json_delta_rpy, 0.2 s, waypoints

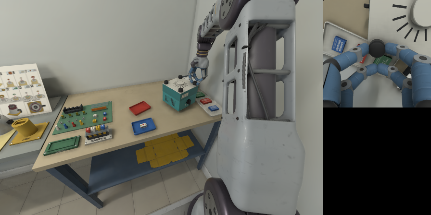R 889 -267 171, 0 0 -100, 89 46 0, 22, tips 18 -19 146, 18 19 146, -18 5 142, -18 -6 142. Base. Head -19 39. Camera 320 162 503, 74 -26 -63, -33 -94 0

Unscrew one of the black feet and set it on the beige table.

{"arm": {"position": {"x": 7.3, "y": 5.5, "z": 1.9}, "rotation": {"roll": 0.0, "pitch": 0.0, "yaw": 29.0}, "grip": 0.05, "thumb": {"thumb_x": -0.4, "thumb_y": 18.5, "thumb_z": -7.9}, "index": {"index_x": 0.0, "index_y": -24.5, "index_z": -10.8}, "middle": {"middle_x": 0.0, "middle_y": -10.4, "middle_z": -5.8}, "ring": {"ring_x": 0.0, "ring_y": 11.8, "ring_z": -5.8}}, "base": {"forward": 0.0, "left": -0.4, "turn_left": 0.0}, "head": {"pan": -0.4, "tilt": -0.1}}
